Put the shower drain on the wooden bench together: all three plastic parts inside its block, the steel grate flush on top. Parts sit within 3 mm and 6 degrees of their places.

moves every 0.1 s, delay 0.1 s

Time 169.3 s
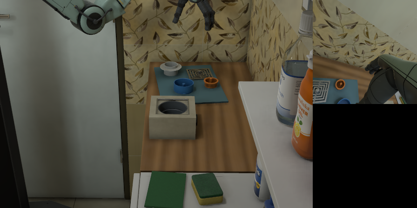C528 R534625656500600500590500457115t519487648i527625649m505626650r484626645e443610622

hold
R500503500
R500510500e500509500
R500518500e500518500
R500523500e499522500
R500524500e499522499
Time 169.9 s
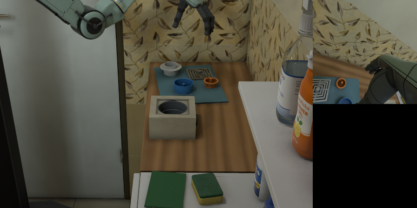C528 R534631656500600500590500457115t519487648i527625649m505626650r484626645e443614622

R500522500e499521499
R500517499e501519500
R500510499e502515501
R500503500
hold
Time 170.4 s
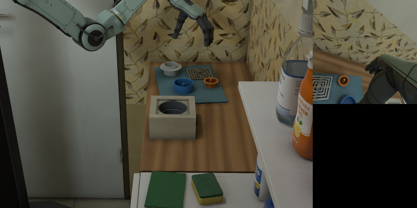C528 R534641656500600500590500457115t519487648i527625649m505626650r484626645e443625622

hold
hold
hold
Rm500499500
Ri498500500m500482500r500490501
Ri495500500m500452485r500456495
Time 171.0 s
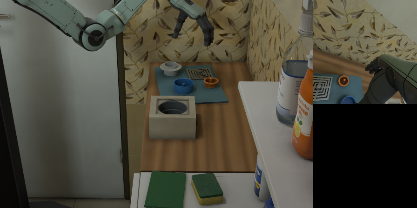C528 R534640656500600500590500457115t519487648i527625649m505625650r484626645e443625622

Ri493500499m502436458r502427464
Rm503449444r503438441
Rm503476457r503469447
Rr501494472
Rm500499494r500498491
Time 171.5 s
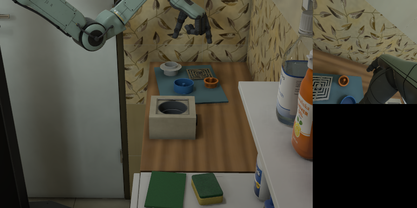C528 R534640656500600500590500457083t520487647i520625648m508553593r487548588e443625622

Rr500500494
Rt500501500i500495501r500501496
R499502499500499500500t500504501i500489502
R498504498499498500500t500507501i500487501
R497507498499496500500t500509501i500488501
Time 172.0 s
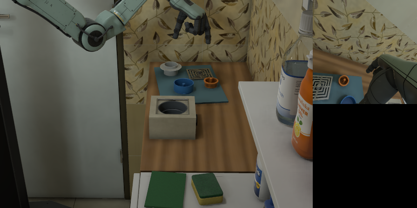C528 R534641656500600500591500458076t520489648i520617650m508553590r486548580e443625622

R496510497499495500500t500510500i500489500
R496513496498494500500t500511500i500490500
R495516495498492500500t500511500i500489500
R495518495498492500500t500511500i500489500
R494520495498491500500t499511500i499489500
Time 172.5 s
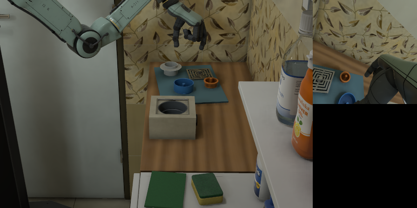C528 R531648654500600496595499469051t520506649i520599650m508553590r486548580e439630619

R494520495497491500500t500511500i500489500
R494520495497491500500t500510500i500489500
R495520496498491500500t500510500i500489500
R495520497498491500500t500510500i501489500
R496520497498492500500t500510500i500495500
